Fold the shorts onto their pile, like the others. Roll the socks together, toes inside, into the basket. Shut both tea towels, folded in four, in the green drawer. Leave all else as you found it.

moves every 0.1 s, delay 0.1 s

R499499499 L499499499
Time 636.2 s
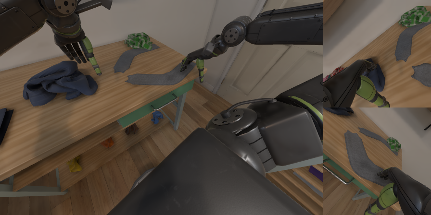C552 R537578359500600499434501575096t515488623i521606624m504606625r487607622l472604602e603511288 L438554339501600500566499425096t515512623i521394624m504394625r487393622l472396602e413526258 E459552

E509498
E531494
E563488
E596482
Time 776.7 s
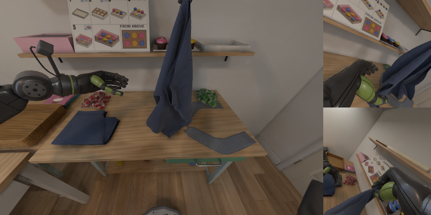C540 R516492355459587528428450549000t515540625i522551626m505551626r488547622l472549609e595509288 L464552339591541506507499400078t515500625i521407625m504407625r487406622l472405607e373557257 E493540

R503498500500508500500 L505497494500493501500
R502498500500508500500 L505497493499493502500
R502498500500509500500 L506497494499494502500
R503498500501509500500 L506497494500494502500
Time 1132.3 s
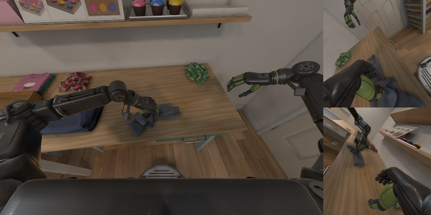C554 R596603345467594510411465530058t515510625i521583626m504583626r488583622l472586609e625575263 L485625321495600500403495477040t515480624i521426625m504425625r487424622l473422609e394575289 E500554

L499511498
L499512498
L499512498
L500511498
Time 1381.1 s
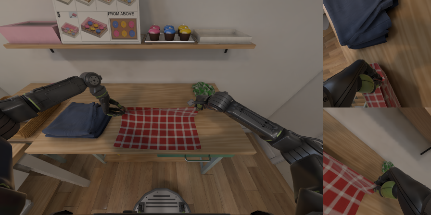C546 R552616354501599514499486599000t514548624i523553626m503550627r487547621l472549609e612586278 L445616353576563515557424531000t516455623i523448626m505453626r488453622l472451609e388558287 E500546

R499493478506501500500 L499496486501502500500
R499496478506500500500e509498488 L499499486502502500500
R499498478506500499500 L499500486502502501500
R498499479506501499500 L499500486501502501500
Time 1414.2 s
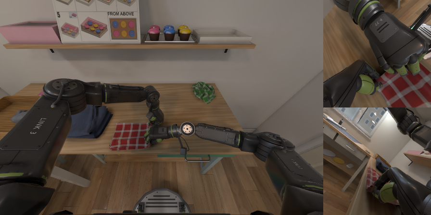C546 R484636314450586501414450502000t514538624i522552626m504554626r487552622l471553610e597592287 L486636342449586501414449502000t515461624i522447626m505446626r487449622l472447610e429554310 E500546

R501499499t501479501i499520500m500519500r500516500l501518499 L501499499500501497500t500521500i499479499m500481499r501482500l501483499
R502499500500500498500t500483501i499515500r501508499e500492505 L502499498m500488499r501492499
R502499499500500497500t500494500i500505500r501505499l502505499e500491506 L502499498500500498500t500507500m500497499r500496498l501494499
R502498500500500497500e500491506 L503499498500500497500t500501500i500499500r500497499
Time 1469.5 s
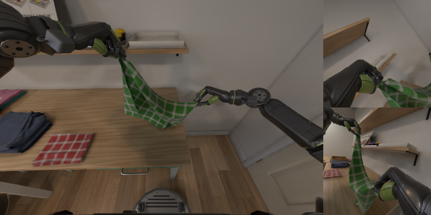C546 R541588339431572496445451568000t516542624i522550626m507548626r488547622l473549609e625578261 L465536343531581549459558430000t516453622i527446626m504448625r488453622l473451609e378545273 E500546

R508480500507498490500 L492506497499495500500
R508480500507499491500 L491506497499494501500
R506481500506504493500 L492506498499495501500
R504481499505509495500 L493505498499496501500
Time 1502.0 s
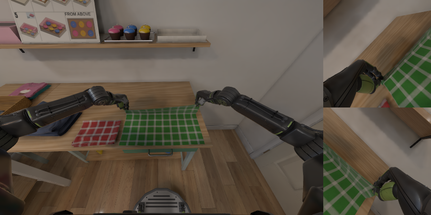C546 R556616364495598518472481594000t517542624i522550626m508548625r488547622l473549609e618577276 L445620359501600504481504402000t516453622i527446626m504448625r488453622l473451609e384566281 E500546

R501496484504500501500 L500497488501500500500
R501497484505500502500 L500499488502500499500
R501498483505500502500 L500500488
R501499483505500502500 L500499487502500500500
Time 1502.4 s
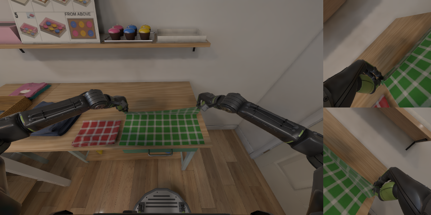C546 R556615358493597524473474593000t517542624i522550626m508548625r488547622l473549609e621578271 L445620355502600506481506402000t516453622i527446626m504448625r488453622l473451609e382566278 E500546

R501499483506500501500 L500499487
R501499483506500501500 L500500487502500500500
R500499483506499502500 L500500488
R500500484505499502500 L500500488502500499500
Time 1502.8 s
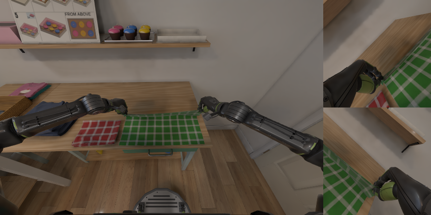C546 R556615352491594532474466590000t517542624i522550626m508548625r488547622l473549609e624578264 L445620350502600509481509402000t516453622i527446626m504448625r488453622l473451609e380566275 E500546

R501503484505500501500i496479490e507497486 L500502488
R501505485506500501500 L500504487501500500500
R501507485506500502500 L500505488502500500500
R501507484505500502500 L499506488
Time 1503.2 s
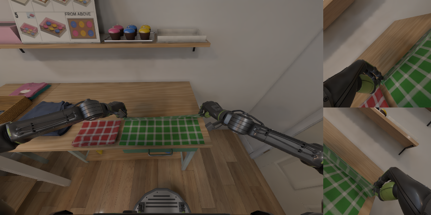C546 R556616346488591540474458587000t517541624i522550626m507548625r488547622l473549609e627577257 L445621346502599511481511403000t516453622i527446626m504448625r488453622l473451609e378567272 E500546

R501507484505500502500 L500506488502500500500
R501507485506500502500 L500505488
R501508485506500501500 L500505488502500499500
R500507485506500501500 L500505488
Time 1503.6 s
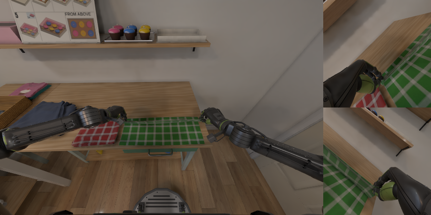C546 R556620339486586548476450583000t517541624i522550625m507548625r488547622l473549609e629578249 L446624340503599514481514403000t516453622i527446626m504448625r488453622l473451609e376568267 E500546

R500507486505500501500 L500506489501500500500
R500508488505500502500 L500506490502500500500
R501509489505500502500 L500506491
R500509489505500501500 L500506491502500500500
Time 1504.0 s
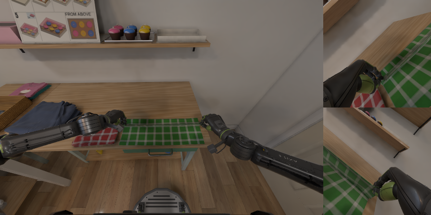C546 R556623334484583554477444580000t517541624i522550625m507548625r488547622l473549609e630579245 L446627337503599516481517403000t516453622i527446626m504448625r488453622l473451609e375569265 E500546

R500508489504500501500 L500506491
R500508489504500501500 L499506491502500499500
R501509489505500501500 L499506490
R500509489505500501500 L500506490502500500500e498499496
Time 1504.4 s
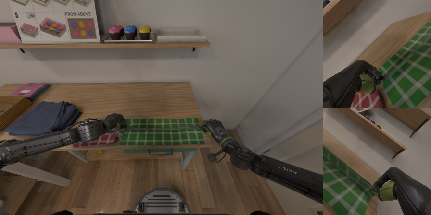C546 R556627330483579559478439576000t517541624i522550625m507548625r488547622l473549609e629582241 L446630333504598519481519404000t516453622i527446626m504448625r488453622l473451609e374570263 E500546

R500508489504500501500 L500506492
R501509490503500501500 L500506493502500500500
R501509491503499501500 L500508492
R500508492503499501500 L500507493501500499500
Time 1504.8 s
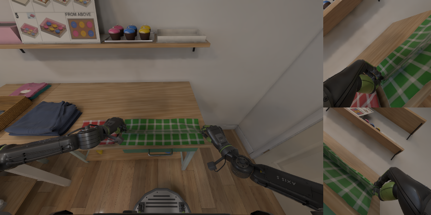C546 R557632326482575563479434572000t517541624i522549625m507548625r488547622l473549609e629584237 L446633330504598521481521404000t516453622i527446626m504448625r488453622l473451609e374571261 E500546

R500505494502500501500 L500503495
hold
hold
R500499500
hold
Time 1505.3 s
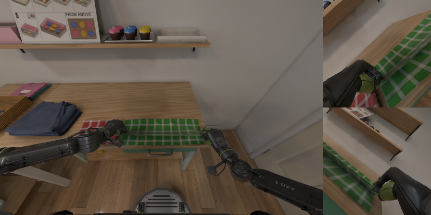C546 R557634325481574565479432571000t517541624i522549625m507547625r488547622l473549609e628586235 L446635329505598522481522404000t516453622i527446626m504448625r488453622l473451609e373572260 E500546

hold
R500503496501500500500 L500503497501500500500
R500506492503500500500 L500506494502500500500
R500505493
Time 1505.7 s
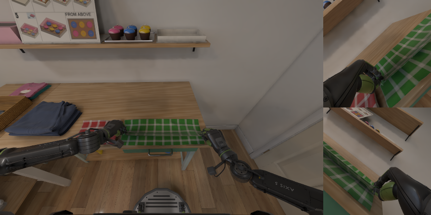C546 R557635324481573566479432570000t517541624i522549625m507547625r488547622l473549609e628586234 L446636328505597522481523404000t516453622i527446626m504448625r488453622l473451609e373572260 E500546

hold
hold
hold
hold
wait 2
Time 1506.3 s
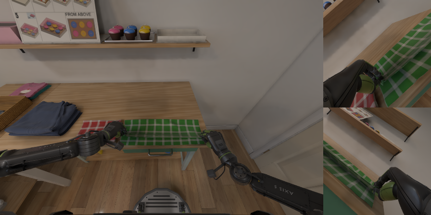C546 R557636323481572567480431569000t517541624i522549625m507547625r488547622l473549609e628587233 L446636328505597523481524405000t516453622i527446626m504448625r488453622l473451609e373573259 E500546

R499499500
hold
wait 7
R501499498 L500500497
R501500497501500501500 L500501494501500500500
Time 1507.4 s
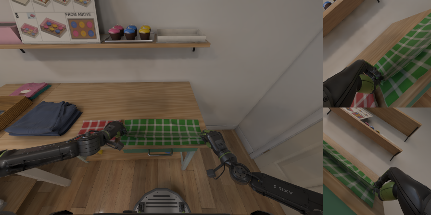C546 R556636323481572567479431569000t517541624i522549625m507547625r488547622l473549609e628587234 L446636328505597523481524405000t516453622i527446626m504448625r488453622l473451609e373573259 E500546

R500500496 L499502493502501500500
R500501496 L499501493
R500501496 L500501493501500499500
R501501497 L500501494502500499500
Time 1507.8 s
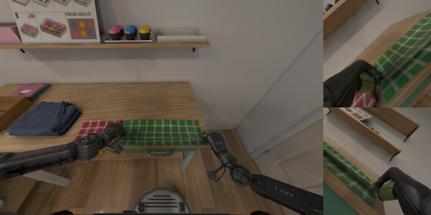C546 R557636322480571567480430568000t517541624i522549625m507547625r488547622l473549609e628587233 L446637325505597525480525405000t516453622i527446626m504448625r488453622l473451609e373573258 E500546

R501501497 L500501494
R501500497501500500500 L500501494501500500500
R500500497 L500501496
hold
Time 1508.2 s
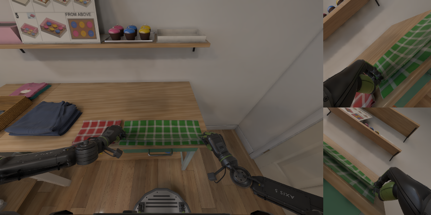C546 R557637321480571568480429568000t517541624i522549625m507547625r488547622l473549609e628587232 L446638323506596527481527406000t516453622i527446626m504448625r488453622l473451609e372573256 E500546

hold
R500499500
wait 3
Rt503533483i496481490l499500500 Lt503476487i493518492m501507496r500499500
Rt501521490i498491496m497497497r499506500l498506501 Lt502488494i493510495m500501498r499494501l499495500
Rt499500498i500505500m497511500r499517502l498513501 Lt501508501i498495499m500491500r499483502l497486501
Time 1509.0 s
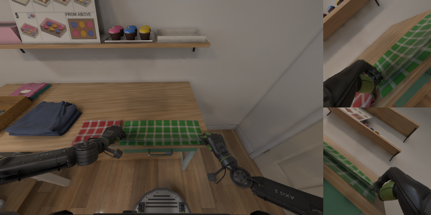C546 R557637320480571568480429568000t517541624i522549625m507548625r488547622l473549609e628587232 L446638323506596527481527406000t514453621i523445626m504448625r488453622l473451609e372573256 E500546

Rt498485500i499515500m499520502r500517500l500519500 Lt503522503i502486500m500486500r500482500l499482500
Rt499483501i499517500m499518501 Lt503525503i500487499m501486500r501488499
Rt499485501i498514499m499511500r501507499l501507499 Lt501517502i500489499m501489500r501492499l501493499
Rt500495500i499506500m499503499l501503499 Lt500506501i500496500m500496501l501495500
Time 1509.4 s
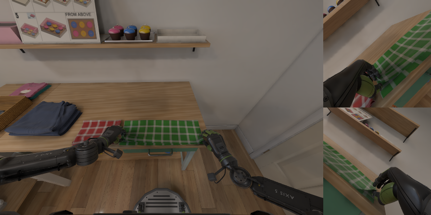C546 R557637321480571568480429568018t515530624i522563626m505565626r487564622l472567610e628587232 L446638323506596527481527406022t515470624i521433626m504434625r487435622l471433610e372573256 E500546

Ri500501500 Lt500500501m500500501l501497500
Ri500499500 Lt500499500
Ri500499500 Lt500499500i500502500
Li500502500
Li500502500m500501500
hold
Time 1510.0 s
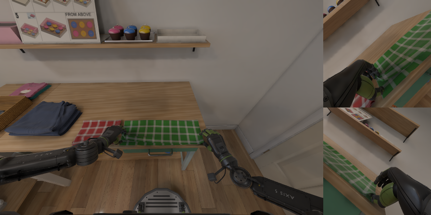C546 R557637321480571568480429568027t515526624i521568625m504568625r488568622l472570609e628587232 L446638323506596527481527406030t515476625i521430626m504431626r488430622l473429609e372573256 E500546

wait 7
R504499499 L500498499
R507499499 L499496499
R509499498 L499495498
R508499498 L500495498
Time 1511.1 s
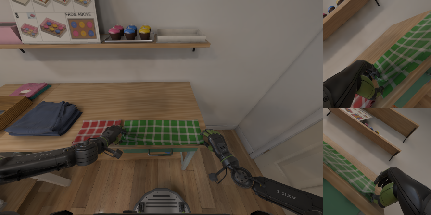C546 R558637320480571568480429568028t515525624i521568625m504568625r488568622l472570609e628586232 L446638323506596527481527406029t515476625i521431626m504431626r488430622l473429609e372573256 E500546

R508499498 L500495498
R508499498 L500495499
R509498498 L499493499
R510497498 L498491498
